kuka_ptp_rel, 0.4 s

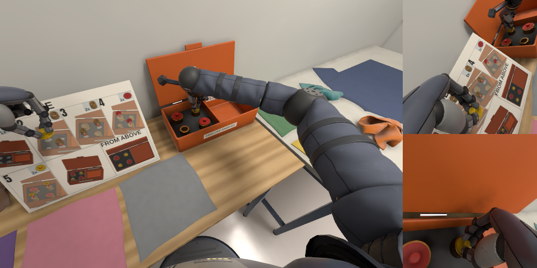R joints 81 17 -84 80 44 -86 83, 654 -58 938, 0 0 -100, 94 -33 0, 6, tips 15 35 124, 24 57 124, 6 56 125, -10 43 56, -22 42 51. L joints 110 88 -83 127 94 -76 22, 418 325 1112, 0 0 -100, -94 34 0, 5, tips 14 -35 124, 24 -53 126, 6 -56 124, -10 -43 56, -22 -42 50. Torso joints 679. Base. Head -8 50. Camera 126 -10 1386, 64 -9 -77, -14 -99 0

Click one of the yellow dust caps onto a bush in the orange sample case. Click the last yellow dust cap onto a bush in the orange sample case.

R: PTP_REL {A1 -0.63, A2 -0.02, A3 -0.19, A4 -0.40, A5 -0.46, A6 0.63, A7 0.03}
R: GRIP(0.0)
L: PTP_REL {A1 -0.08, A2 -0.21, A3 -0.07, A4 -0.20, A5 -0.07, A6 0.04, A7 0.01}
L: GRIP(0.0)
